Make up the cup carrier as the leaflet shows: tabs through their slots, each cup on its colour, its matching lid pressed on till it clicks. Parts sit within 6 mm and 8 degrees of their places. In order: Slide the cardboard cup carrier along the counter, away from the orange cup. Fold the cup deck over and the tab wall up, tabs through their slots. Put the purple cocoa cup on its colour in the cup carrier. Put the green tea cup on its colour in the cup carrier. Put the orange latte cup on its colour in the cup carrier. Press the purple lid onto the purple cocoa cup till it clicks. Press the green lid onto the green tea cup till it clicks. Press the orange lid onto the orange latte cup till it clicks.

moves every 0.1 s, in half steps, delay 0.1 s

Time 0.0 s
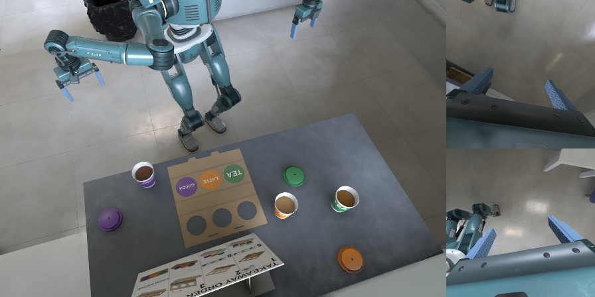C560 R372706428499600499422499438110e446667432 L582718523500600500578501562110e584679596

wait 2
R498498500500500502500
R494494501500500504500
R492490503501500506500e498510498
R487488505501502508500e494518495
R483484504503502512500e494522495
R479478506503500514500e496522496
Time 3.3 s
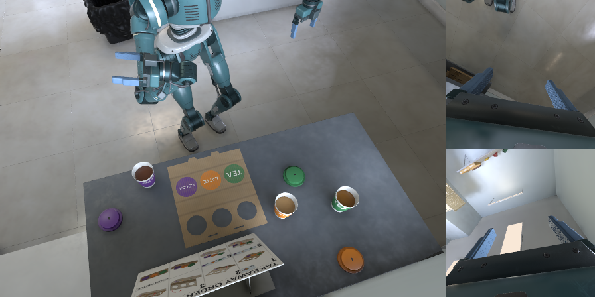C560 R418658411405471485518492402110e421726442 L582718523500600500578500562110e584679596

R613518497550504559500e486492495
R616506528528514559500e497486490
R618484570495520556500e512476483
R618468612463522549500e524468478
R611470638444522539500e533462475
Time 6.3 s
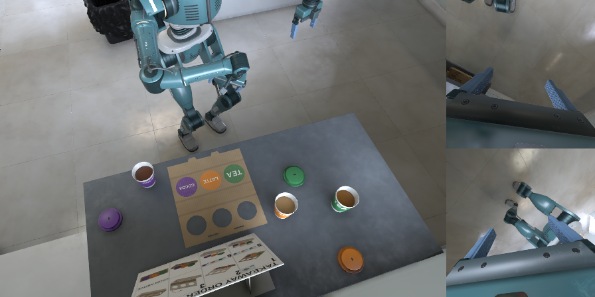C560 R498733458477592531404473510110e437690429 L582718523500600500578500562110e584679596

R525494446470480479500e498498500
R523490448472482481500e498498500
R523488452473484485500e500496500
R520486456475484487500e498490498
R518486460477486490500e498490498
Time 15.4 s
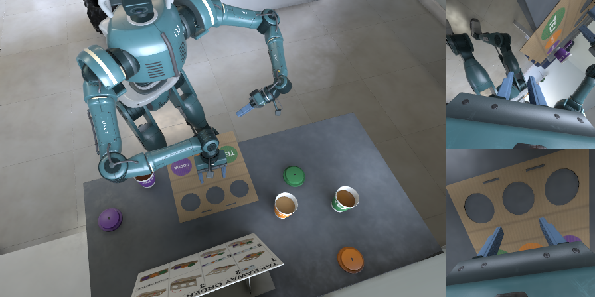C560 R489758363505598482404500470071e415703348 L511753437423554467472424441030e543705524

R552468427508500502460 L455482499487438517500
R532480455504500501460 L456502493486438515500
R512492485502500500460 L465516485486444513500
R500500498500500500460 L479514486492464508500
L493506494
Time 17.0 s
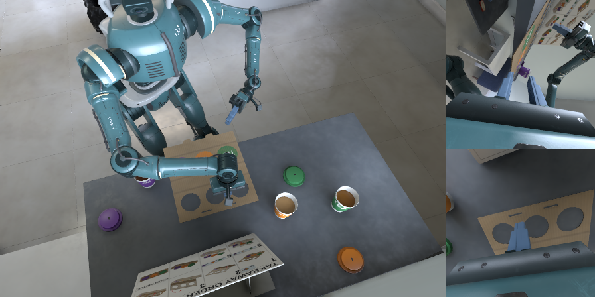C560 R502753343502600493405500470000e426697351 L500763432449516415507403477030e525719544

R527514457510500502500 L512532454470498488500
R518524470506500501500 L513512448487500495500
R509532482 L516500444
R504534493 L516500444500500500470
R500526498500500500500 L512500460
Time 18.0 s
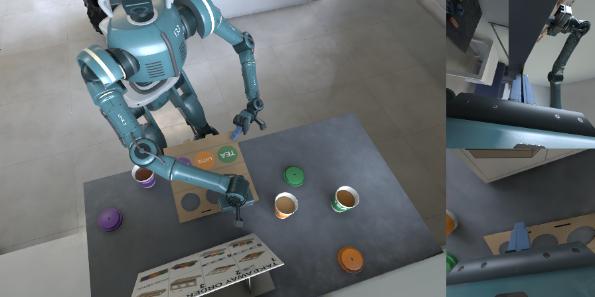C560 R508760334500600500405500470000e438698358 L505770415451500413500400501001e518736528

hold
L500500502487500495500
L500500502471500491500
R499500506 L500500502462500488500
R497500514 L500500502462500488500
R493500519 L498500501464500489500
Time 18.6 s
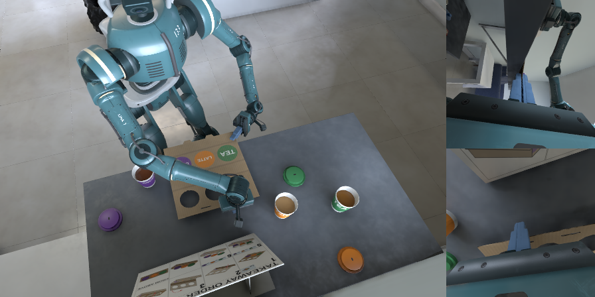C560 R508760334500600500405500470000e438698358 L505770415450488414494402517001e514741525

R493500521 L498500501467500492500
R493502521 L500498500492500498500
R493504519 L502496499521500507500
R496502517 L500496498536500511500
R497500514 L500498498540500512500
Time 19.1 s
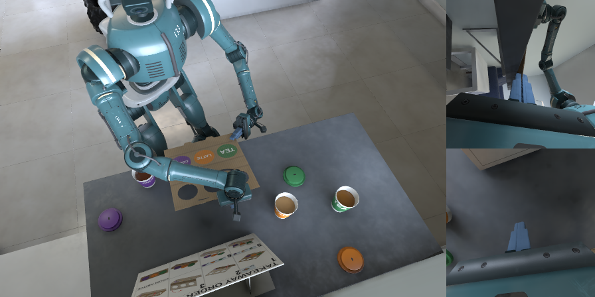C560 R507761339500600500405500470000e434699356 L505770415450479416490405530001e511744522

R497494514 L501496496540500512500
R498488514 L501494494538500512500
R500480515 L501494494538498512500
R500474515 L501494494540498512500
R497470518 L501494494540500512500
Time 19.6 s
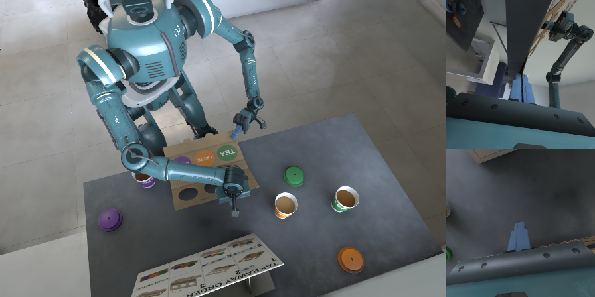C560 R506758341500600500405500470000e432699354 L505769416451504413501400495001e520734529

R495468519 L501492496540500512500
R494466525 L499494496540500512500
R493462529e489496493 L501494496540502512500
R492462533 L501496496540502512500
R489464536 L501496496540500512500
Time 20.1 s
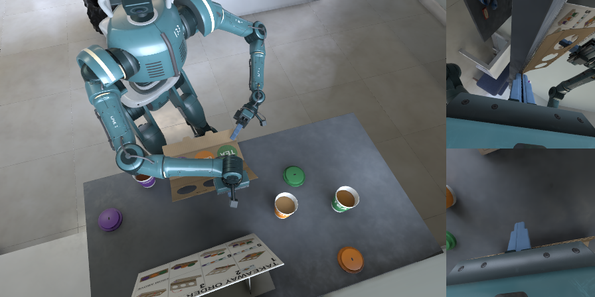C560 R504750347500600500405500470000e429696352 L505767415449527418512408462001e533721527

R489462536 L504496491541500510500
R490462532 L508496485543500511500
R490462530 L508498477543500511500e540440432
R492464531 L511498474542500513500e533444426
R494470525 L511498472540500512500
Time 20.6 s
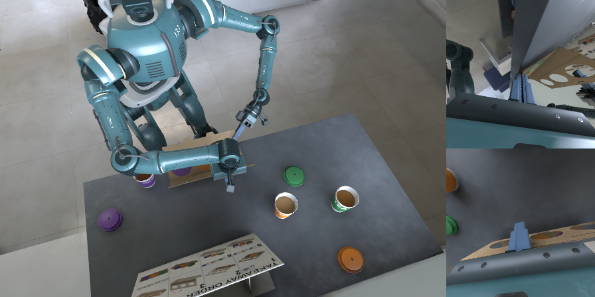C560 R501740356500600500405500470000e427694350 L506766412445548432521429433001e544707516

R496480515498500501500 L511498472541500510500
R499496504496500499500 L509498471541500510500
R501514494494500499500 L510496470540498512500
R503530486490500498500 L508498469540498512500
R504536483486500497500 L509500471540500512500
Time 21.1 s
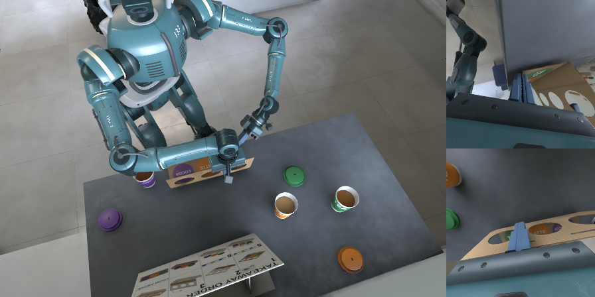C560 R500737359501600498405500470000e427693350 L508766404439562452527459413001e548696497

R504540483483500494500 L508502475538500512500
R504542483479500493500 L507502479537498509500
R505538489477498492500 L503504486523498506500
R503534495475498492500 L501508494
R497534503473500493500 L500510498
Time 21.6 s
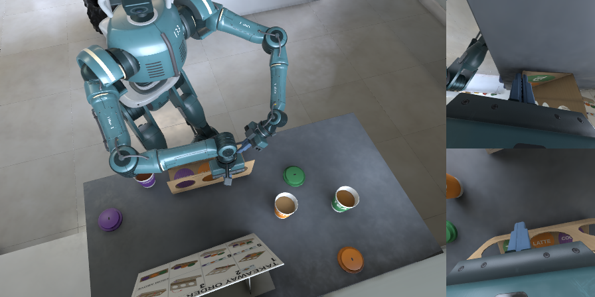C560 R502746355507598482405501470000e425695350 L510766399432568472529491405001e545694480

R496534507471500493500
R496520509469500492500
R494508515471500493500
R493494521477500494500
R492482523483500496500
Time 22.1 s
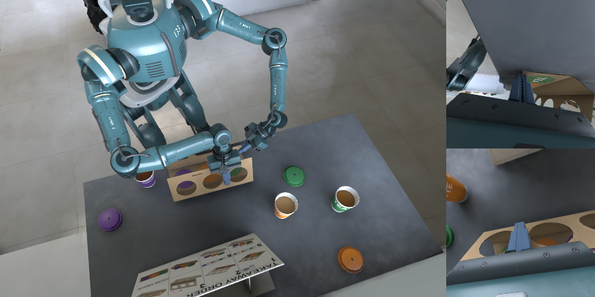C560 R501750357513590459405500470000e425698350 L510767399432568472530491405001e545694480

R491472529486500497500
R490470532490500498500
R488478538
R487488544504500501500
R486496546509500504500e511498505
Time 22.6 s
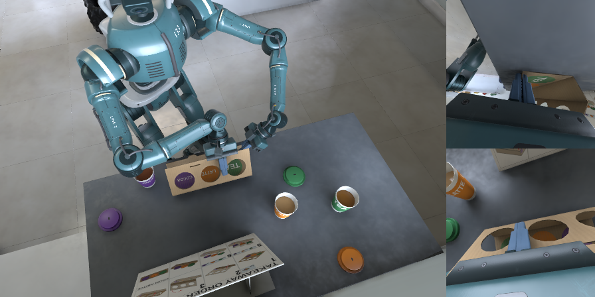C560 R499745365516585450405500470000e427696351 L510767399432568472530490405001e545694480

R487498544511500505500e508486500
R488496540511500505500e508486500
R489494536514500503500e506492501
R490496530514500503500e504496501
R491498527512500503500e502488499
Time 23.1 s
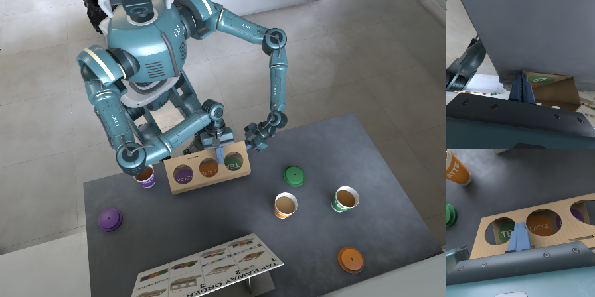C560 R495743376513590458405500470000e430694352 L510768399432568472530490405001e545694480

R492506523509500504500e506492501
R495516519507500504500e504496501
R496530515506500501500
R495536513506500501500
R496528507
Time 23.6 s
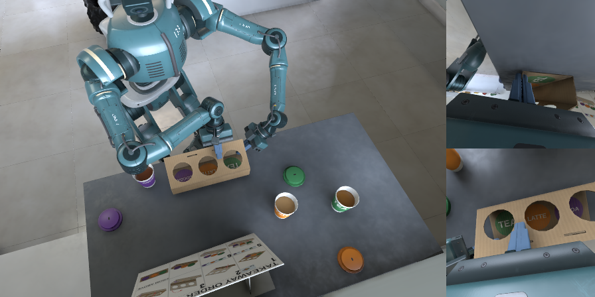C560 R493746381511593465405500470000e431693352 L510767399432568472530490405001e545694480

hold
hold
hold
hold
R500508500
R500514502 L502500500496498499500
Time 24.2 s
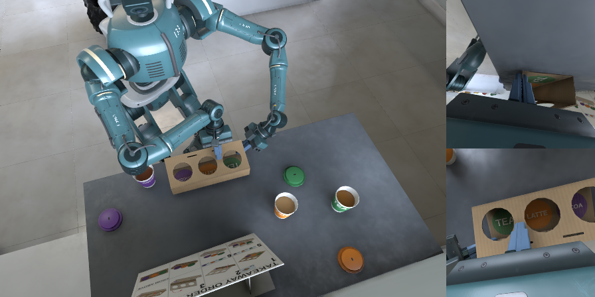C560 R493749382510594467405500470000e430695352 L510767399432568472530490405001e545694480

R501518504
R501518504 L502500500500500500500
L500498500510500502500
L499496498515500504500
L499496496519500505500
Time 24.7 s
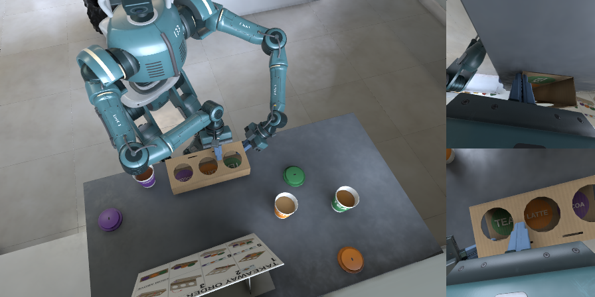C560 R493751383511593466405500470000e431696353 L510768399432568472530492405001e545695480

L499496496521500505500
L501494496523500506500
L499494496519500505500
R499512504 L501498496508500502500
L500500500494500499500
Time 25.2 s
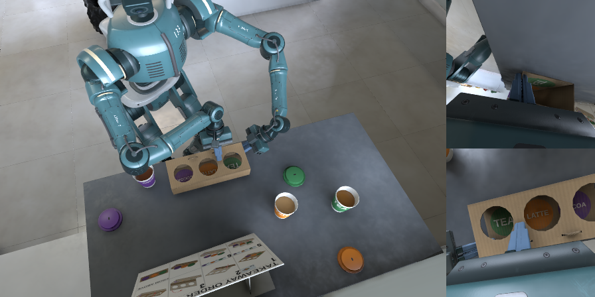C560 R493752383510593466405500470000e431697353 L510767398429568483530507405001e543694474

R499506504 L500500500487498495500
R500504502 L500500502487498495500
R500504500 L500500502490500498500
L500500500
hold
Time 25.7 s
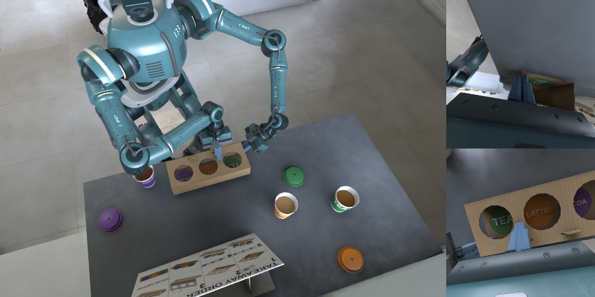C560 R493753384510594467405500470000e431697353 L510768399431568476530498405001e544694477

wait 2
R499498504 L500498500502500500500
R500494508 L500498500506500501500
R502492509
R501498504 L500500500
R500510502
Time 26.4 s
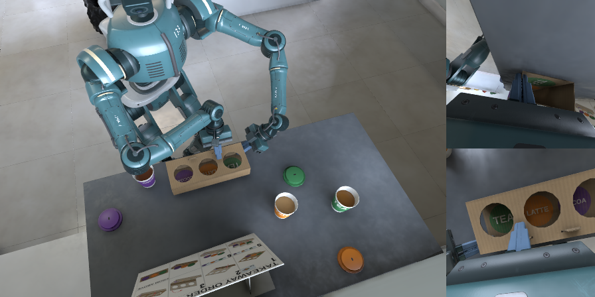C560 R493752385510594467405500470000e432697353 L510767398430569479530501405001e544694476

R500520500
R500524500
R500530500
hold
hold
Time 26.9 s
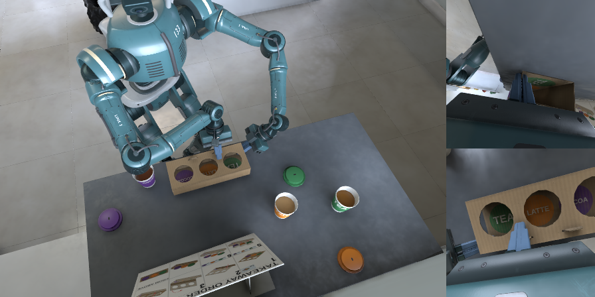C560 R493754385511593466405500470000e432698354 L510768399430568478531501405001e543695476

R499516498
R500504498
R500490498
R500478498
R500480500
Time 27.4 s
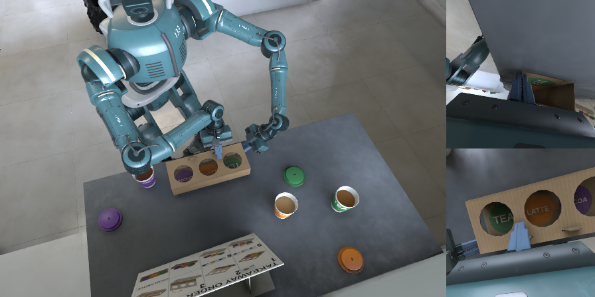C560 R493752385510594467405499470000e432697354 L510767398430568478530501405001e544694476

R500492500
hold
hold
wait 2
L500500500500500500523
hold
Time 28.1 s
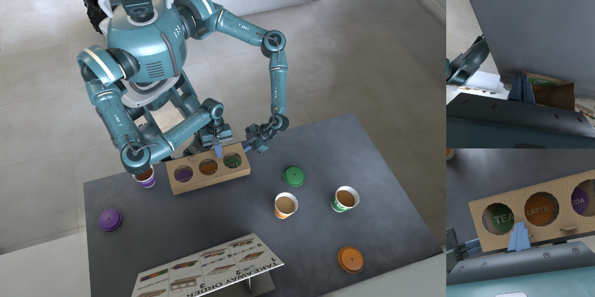C560 R493751385510594467405500470000e432696353 L510767398430569478530501405001e544694476

hold
hold
hold
hold
R500496500500500500540 L502500500
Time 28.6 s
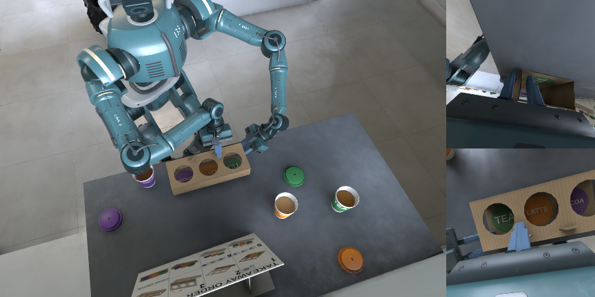C560 R493751385510594467405500470000e432696353 L510767398430569478530501405024e544694476

R503472505500500500540 L517492506
R506448510500500500540 L534484511
R504458509500500500540 L546478514
R501484504500500500540 L544474515500500500540
R500500500500500500540 L533454517499498498540
